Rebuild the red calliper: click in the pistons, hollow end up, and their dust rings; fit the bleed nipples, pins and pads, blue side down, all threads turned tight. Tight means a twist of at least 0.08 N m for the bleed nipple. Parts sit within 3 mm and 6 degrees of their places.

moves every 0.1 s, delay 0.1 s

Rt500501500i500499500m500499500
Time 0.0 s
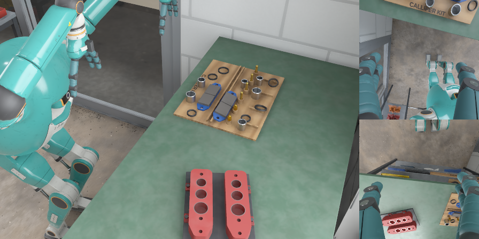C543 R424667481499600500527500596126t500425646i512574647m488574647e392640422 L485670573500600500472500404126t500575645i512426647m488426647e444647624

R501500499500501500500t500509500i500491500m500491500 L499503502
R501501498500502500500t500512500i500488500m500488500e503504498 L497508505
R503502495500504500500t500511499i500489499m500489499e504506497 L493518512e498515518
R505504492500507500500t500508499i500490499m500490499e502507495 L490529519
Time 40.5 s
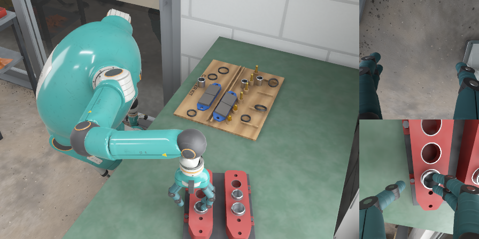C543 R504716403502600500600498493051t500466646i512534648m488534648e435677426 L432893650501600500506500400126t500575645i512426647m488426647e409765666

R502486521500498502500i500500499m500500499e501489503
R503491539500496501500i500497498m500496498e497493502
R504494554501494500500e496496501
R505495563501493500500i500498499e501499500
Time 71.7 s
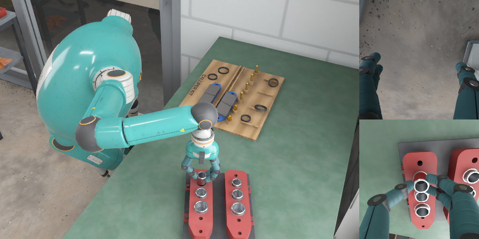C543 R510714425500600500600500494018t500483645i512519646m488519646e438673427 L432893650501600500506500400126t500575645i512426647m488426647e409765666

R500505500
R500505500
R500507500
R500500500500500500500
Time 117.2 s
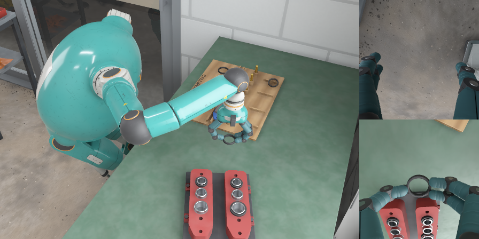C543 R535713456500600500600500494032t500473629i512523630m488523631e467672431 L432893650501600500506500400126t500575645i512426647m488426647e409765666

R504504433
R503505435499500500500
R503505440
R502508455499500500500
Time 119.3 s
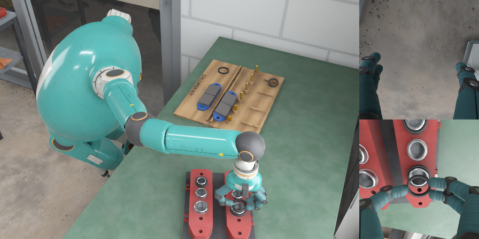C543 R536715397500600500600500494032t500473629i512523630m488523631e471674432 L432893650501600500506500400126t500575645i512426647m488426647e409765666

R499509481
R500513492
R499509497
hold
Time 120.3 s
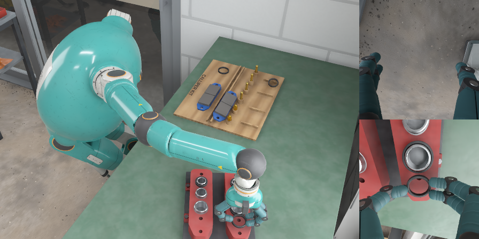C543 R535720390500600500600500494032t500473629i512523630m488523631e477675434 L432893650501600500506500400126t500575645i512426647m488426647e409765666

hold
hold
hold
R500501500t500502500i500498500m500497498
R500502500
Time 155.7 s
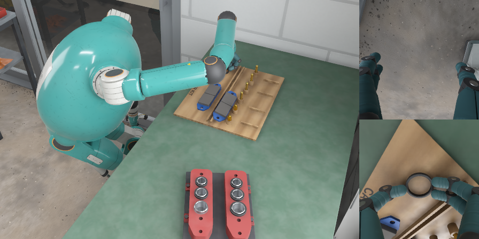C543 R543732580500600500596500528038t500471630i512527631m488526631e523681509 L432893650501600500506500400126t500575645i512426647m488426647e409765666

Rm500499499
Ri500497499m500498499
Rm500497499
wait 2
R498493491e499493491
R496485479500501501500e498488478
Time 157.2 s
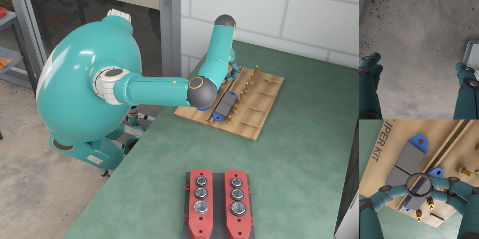C543 R534713533500600501598499519038t500472630i512527631m488527631e512671468 L432893650501600500506500400126t500575645i512426647m488426647e409765666

R489497434500504501500
R489498433500504501500
R488499433499504500500
R489499434499504500500
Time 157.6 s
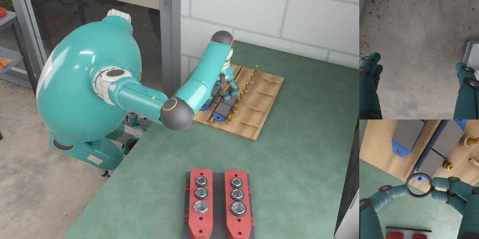C543 R529712505500600501599500514038t500472630i512527631m488527631e494672445 L432893650501600500506500400126t500575645i512426647m488426647e409765666

R489500434500504501500
R489501434500503501500
R489501433499503500500
R489501433499504500500
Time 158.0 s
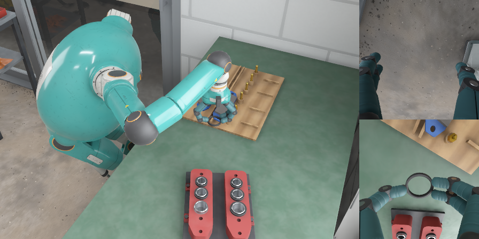C543 R523712476500600501600500509038t500472630i512527631m488527631e470672432 L432893650501600500506500400126t500575645i512426647m488426647e409765666

R488502434499504500500e455499491
R488503434499504500500
R489503434499504500500
R488504433499503500500
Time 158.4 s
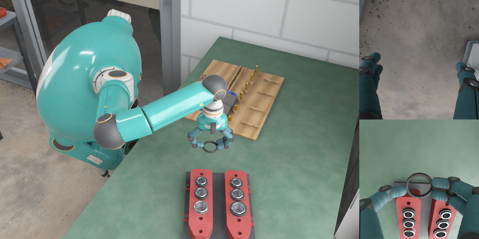C543 R518712448500600501600500503038t500472630i512527631m488527631e451672428 L432893650501600500506500400126t500575645i512426647m488426647e409765666

R488504433499503500500
R488504434499504500500e487502499
R489504437499504501500
R490505441499503500500
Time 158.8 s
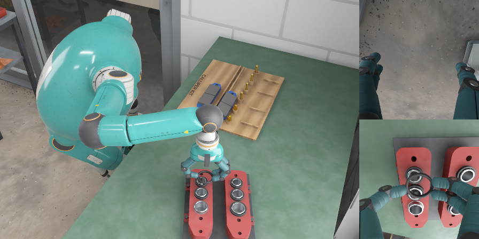C543 R513714420500600501600500497038t500472630i512527631m488527631e441671428 L432893650501600500506500400126t500575645i512426647m488426647e409765666

R492508455499502500500
R495510472
R499507488
R500503497
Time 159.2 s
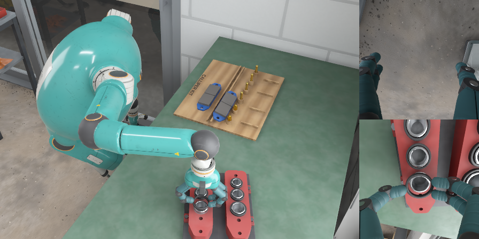C543 R510717403500600501600500495038t500472630i512527631m488527631e441671427 L432893650501600500506500400126t500575645i512426647m488426647e409765666

hold
hold
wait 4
Ri500498500
hold
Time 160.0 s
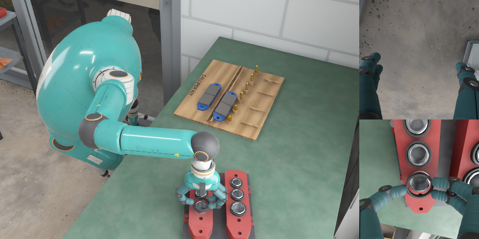C543 R510718403500600500600500495038t500472630i512527631m488527631e441671427 L432893650501600500506500400126t500575645i512426647m488426647e409765666

hold
R501501501
R501502501
R501503500
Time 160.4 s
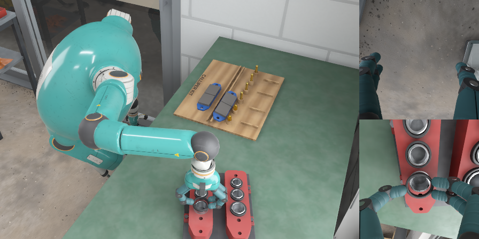C543 R510718403500600500600500495038t500472629i512527631m488527631e441671427 L432893650501600500506500400126t500575645i512426647m488426647e409765666

R500504500
R500505500
R499505500
R500504500
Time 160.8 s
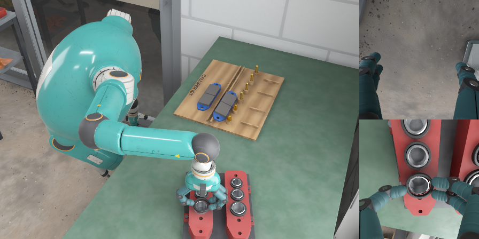C543 R510719403500600500600500495038t500472629i512527631m488527631e441671427 L432893650501600500506500400126t500575645i512426647m488426647e409765666

hold
hold
hold
R500500500500499500500t500509497i500493498m500493497
R500500500500498500500t500516493i500487495m500487494
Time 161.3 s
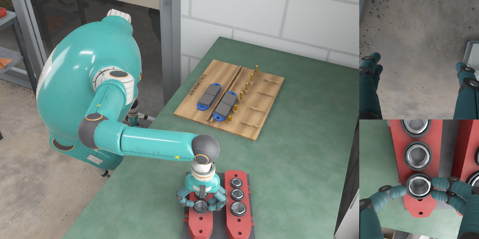C543 R510720403500600500600500495038t500472629i512527631m488527631e441671427 L432893650501600500506500400126t500575645i512426647m488426647e409765666

R500500500500500500500t500523488i500481491m500481491
R500501500500502500500
R500507500t500523487m500480491
R500513500
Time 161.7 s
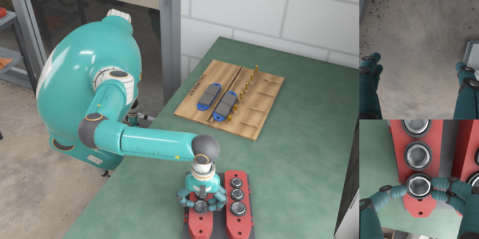C543 R510721403500600500600500495038t500472630i512527631m488527630e441671427 L432893650501600500506500400126t500575645i512426647m488426647e409765666

R500515500i500481492
R500517500
R500517500
hold
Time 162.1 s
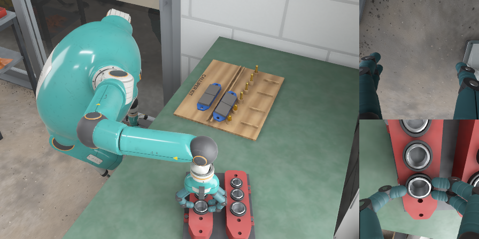C543 R510722403501600500600499494038t500472629i512527630m488527630e440671428 L432893650501600500506499400126t500575645i512426647m488426647e409765666

hold
R501512500t500512496i500489497m500490497
R501508501t500500501i500499500m500499500
R500504501t500499500i500501500m500501500
R500499501t500497500i500503500m500503500
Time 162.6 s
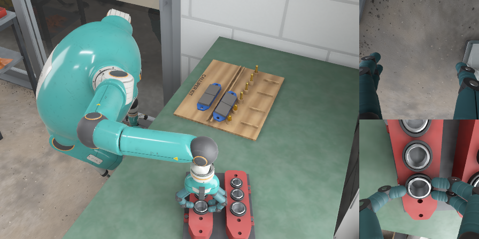C543 R510722403501600500600499494038t500471628i512527630m488527630e440671428 L432893650501600500506500400126t500575645i512426647m488426647e409765666

R500492500500500499500t500496501i500505501m500504501
R500485499t500496502i500505502m500505502
R499480499500501499500t500497502e501503499
R500478500
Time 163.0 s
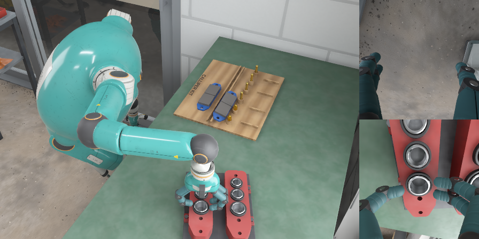C543 R510719403501600500600499494046t500468629i512531631m488531631e440671428 L432893650501600500506500400126t500575645i512426647m488426647e409765666

R500486501
R500495500t500500501
hold
hold
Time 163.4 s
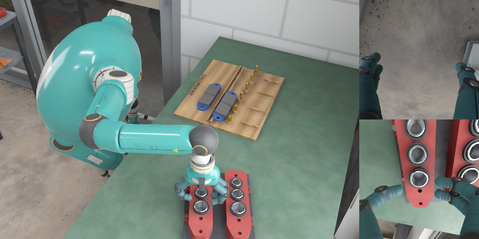C543 R510713403501600500600499494049t500466631i512532632m488532632e441671427 L432893650501600500506500400126t500575645i512426647m488426647e409765666

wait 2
Rt500498502i500502502m500502502
Rt500490509i500511509m500511509
Rt500479514i500526515m500526515
Rt500466511i500532512m500532512
Rt500474506i500527505m500527505
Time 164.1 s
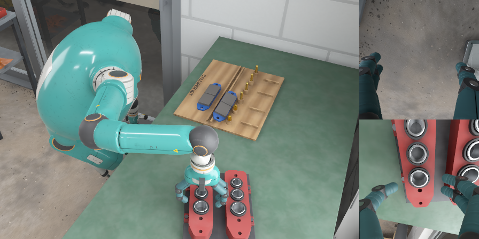C543 R510713403501600500600499494074t500455641i512546642m488546642e441671427 L432893650501600500506500400126t500575645i512426647m488426647e409765666

Rt500482500i500516500m500516500
Rt500492499
Ri500502500m500502500
hold
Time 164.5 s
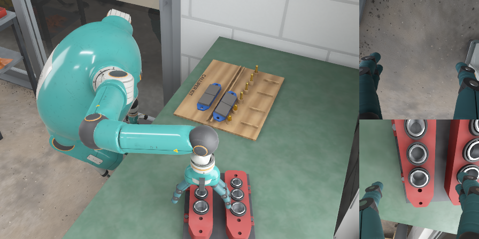C543 R510713403501600500600499494126t500425646i512574646m488574646e441671427 L432893650501600500506500400126t500575645i512426647m488426647e409765666

B501498501
B505492505
B510485509
B512482511
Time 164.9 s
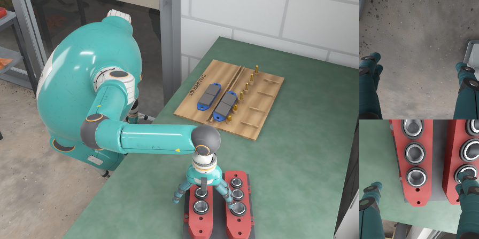C543 R512712402502600500600498495126t500424645i512574647m488574647e443671426 L432893648501600499507499400126t500575645i512426647m488426647e409765665

B509486508
hold
hold
hold
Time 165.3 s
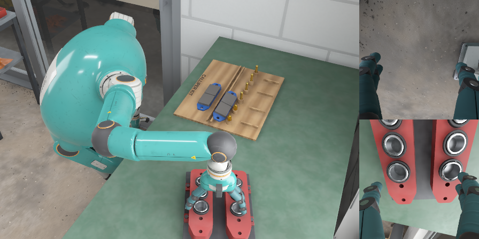C543 R520713398501600501600499496126t500425645i512574647m488574647e450671422 L434893644500600500509500400126t500575645i512426647m488426647e411765659

hold
hold
hold
hold
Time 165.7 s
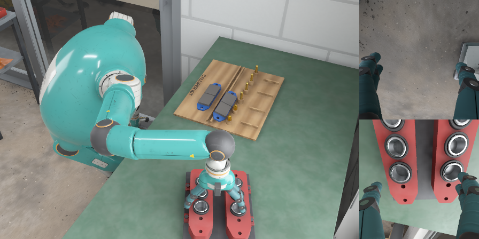C543 R519713399501600500600499496126t500425645i512574647m488574647e449671422 L434893644501600500509500400126t500575645i512426647m488426647e411765660

R501493506500499500500t500506500i500494500m500494500
R503486514500497500500t500512500i500488500m500488500
R506483526500495500500t500512500i500489500m500489500
R507485536500494500500t500510500i500490500m500489500
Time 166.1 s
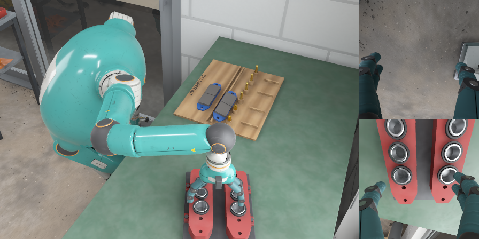C543 R520709403501600500600499499114t500434646i512565647m488565647e450671422 L434893644501600500509500400126t500575645i512426647m488426647e411765660

R508490542500493500500t500507500i500489500m500489500
R509494544500492500500t500505500i500489500m500489500
R509496545500492501500t500505500i500490500m500489500
R509496545501492500500t500506500i500489500m500489500
